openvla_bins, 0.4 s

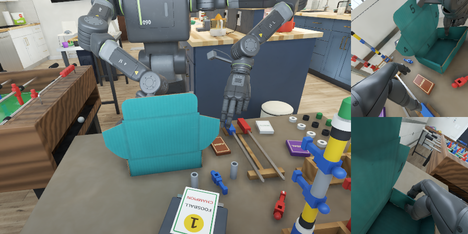R -138 109 655, 13 95 28, -98 16 -12, 8, tips 14 35 123, 22 58 124, 7 57 123, -10 43 57, -22 42 51. L 170 -4 692, -4 87 50, 30 -47 83, 92, tips 15 7 125, 24 -100 126, 6 -100 125, -10 -41 66, -21 -39 60. Base. Camera 450, -5 -87 -48

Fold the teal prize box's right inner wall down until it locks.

128 128 128 128 128 128 0 128 128 128 128 128 128 128 128 128 128 128 128 128 128 128 193 109 154 124 119 113 244 128 128 128 128 128 128 128 128 128 128 128 128 128 128 128 128 128 128
